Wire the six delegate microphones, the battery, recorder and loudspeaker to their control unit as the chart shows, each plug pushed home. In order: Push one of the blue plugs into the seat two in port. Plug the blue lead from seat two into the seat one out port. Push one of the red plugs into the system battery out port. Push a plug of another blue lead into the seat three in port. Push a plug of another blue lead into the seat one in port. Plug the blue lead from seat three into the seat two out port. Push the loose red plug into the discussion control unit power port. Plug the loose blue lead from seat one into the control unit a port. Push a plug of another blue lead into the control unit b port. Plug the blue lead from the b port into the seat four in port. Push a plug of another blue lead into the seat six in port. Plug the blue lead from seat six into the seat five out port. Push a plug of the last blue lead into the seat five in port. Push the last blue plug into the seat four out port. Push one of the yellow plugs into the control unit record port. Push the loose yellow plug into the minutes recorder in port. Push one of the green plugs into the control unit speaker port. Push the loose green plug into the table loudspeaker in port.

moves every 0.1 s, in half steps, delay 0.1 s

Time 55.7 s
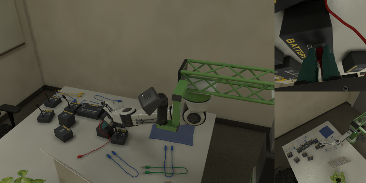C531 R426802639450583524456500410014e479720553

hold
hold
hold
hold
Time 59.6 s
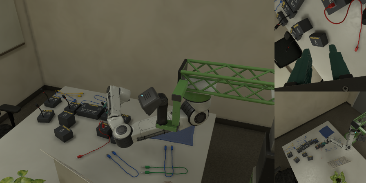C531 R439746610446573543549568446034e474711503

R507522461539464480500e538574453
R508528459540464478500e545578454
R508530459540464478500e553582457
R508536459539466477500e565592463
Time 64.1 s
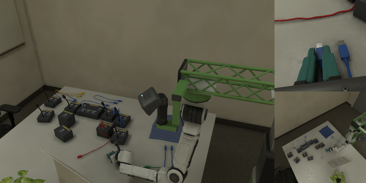C531 R439821584443553562574500568014e543780503

R499444499501502501500
R500434500501504501500e495496489
R500422503503508503500e486492480
R500410503506512503500e478488474
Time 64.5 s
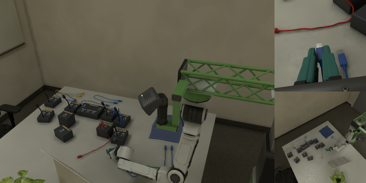C531 R439811584444552564575500566014e543780502

R503398503507516504500e471484470
R503390503510518507500e461478462
R504382504511524509500e453470456
R504376504514528509500e443464458
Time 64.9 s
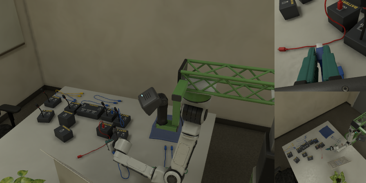C531 R439790584449547572581500558014e536777496

R506366506517532509500e437458460
R507360504520536509500e434456469
R507354504521540508500e428452477
R507352504524542508500e427448487
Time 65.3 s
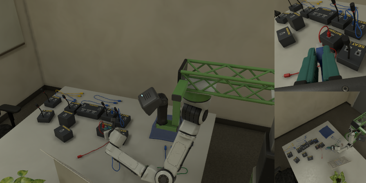C531 R441762585465536586593500538014e523768487

R510348504525542506500e424444495
R510346502525542503500e422442505
R511344503524540502500e420438512
R515346510523540501500e420434521
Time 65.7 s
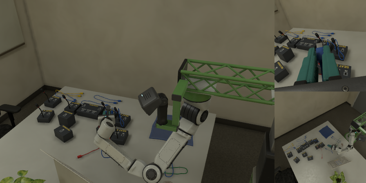C531 R443730586493519598600500508014e507756485

R529354530520540498500e423432535
R543368553517540498500e427436551
R559386574511540497500e435442562
R572406584509538497500e445450569
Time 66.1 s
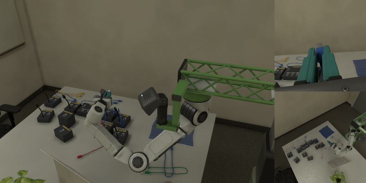C531 R449699592522506597597500478014e490741492

R581422588506534497500e456458572
R586434587506532497500e464464573
R591446581504530499500
R593456574501528499500
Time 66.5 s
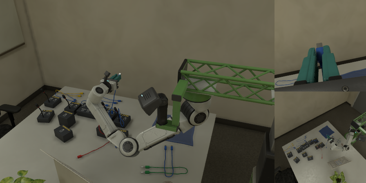C531 R466681610547501588588500453014e480731507

R592462567501526499500
R589470562501524499500
R584476553500522500500
R580482546500522500500e494482552
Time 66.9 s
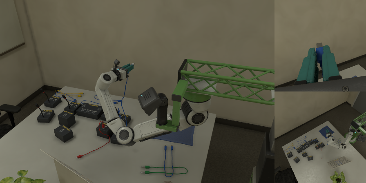C531 R485673625564500577577500436014e476726522

R574488537500520500500
R566494531500516500500
R555496523500512500500
R545498518501510499500
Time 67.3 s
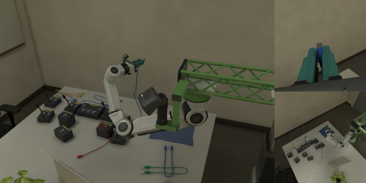C531 R501671633574500567567500426014e475723532

R531498512501508499500
R518500508
hold
R503500500
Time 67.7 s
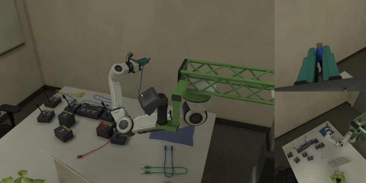C531 R508670636578499563563500422014e476724537

hold
hold
hold
B500498500
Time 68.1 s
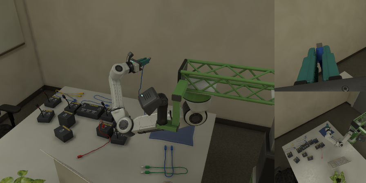C531 R508670636578499563563500422014e476724537

B500491500
B500482500
B501472500
B501464500
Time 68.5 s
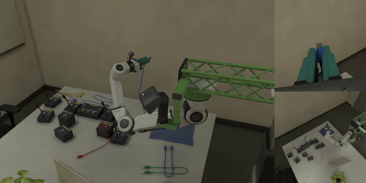C531 R510670640578499563563500422014e478724541

B500456500
B500449500
B501445501
B501442500
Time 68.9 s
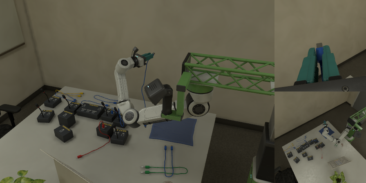C531 R516670658578499563563500422014e485724559

R500498500 B501439500
B501439500
B501442500
B501446500
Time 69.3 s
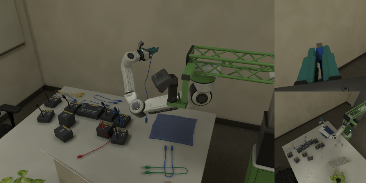C531 R525670683578499563563500422014e494724584

B501450500
B500456500
B500465500
B501474500
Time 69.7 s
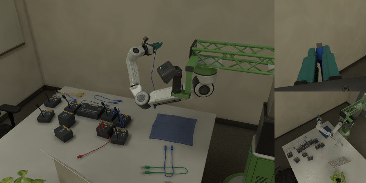C531 R533670704578499563563500422014e501724604

B500483500
hold
hold
hold
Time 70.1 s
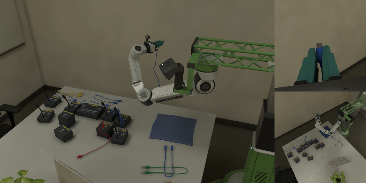C531 R536670711578499563563500422014e504724612

hold
hold
hold
hold
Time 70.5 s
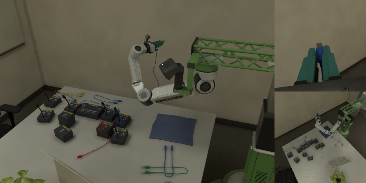C531 R536670711578499563563500422014e504724612

hold
R500500503
R498500507499502501500
R497500514496502504500
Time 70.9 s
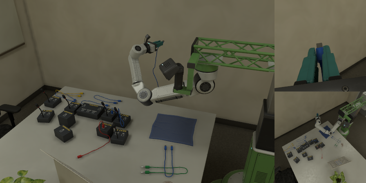C531 R536670711578499563563500422014e504724612

R495502518496502507500
R492502524494502508500
R491502528493502510500
R491502531493502510500
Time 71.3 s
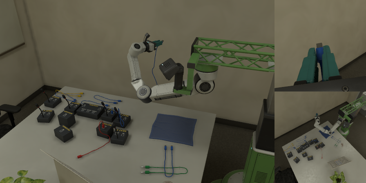C531 R535671715579504562562500421014e503719615

R489504532493502510500
R488504534491502511500
R489502535491502511500
R489502532491502511500
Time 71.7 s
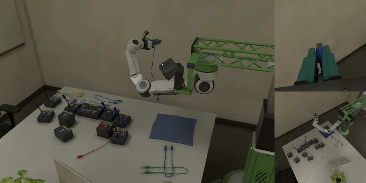C531 R532672722579514559560500420014e503711621

R489502529493500510500
R492502527494500508500
R494502522496502507500
R495502515497502506500
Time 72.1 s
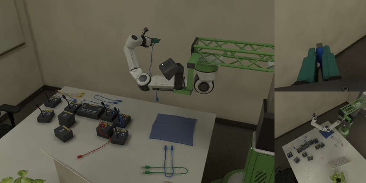C531 R530672728579523558559500419014e503704627

R497500508498500504500
hold
hold
hold
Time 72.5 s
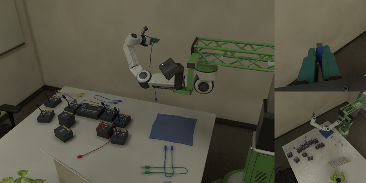C531 R529673731578526557559500419014e503701630

hold
hold
R501498501
R501500504
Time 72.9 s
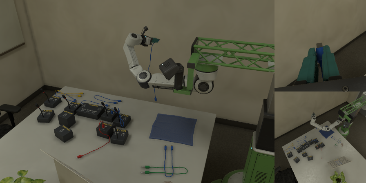C531 R529673731578526557559500419014e503701629

hold
hold
R501498499
hold
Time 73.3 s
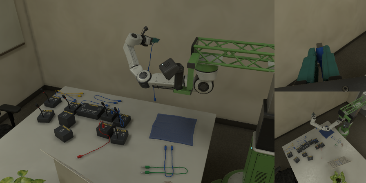C531 R529673731578526557559500419014e504701630

hold
R499530496497502503500
R496564493494502508500e496518484
R490596484487504518500e494514476
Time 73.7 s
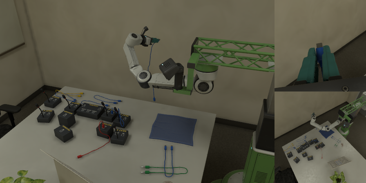C531 R529673731578526557559500419014e504702630

R484612471479506531500e492504472
R478618460474508539500e489488471
R473614451471510545500e488474473
R469606444469512549500e488462476
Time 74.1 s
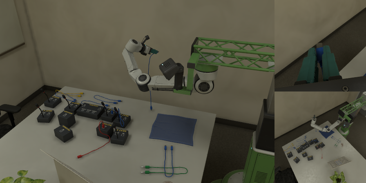C531 R526697725573548548555500417014e502704624

R463600438469514549500
R459594434472516549500
R455594430475516549500
R452592424478518546500e491476462
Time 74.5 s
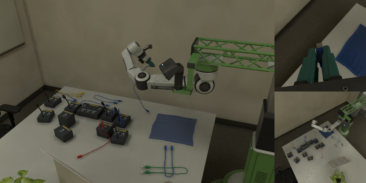C531 R519719713554579529546500411014e500697618

R450588421481518543500e491480456
R450584418484520538500e493490452
R448580417486520532500e494502448
R448576417491520525500e496508440
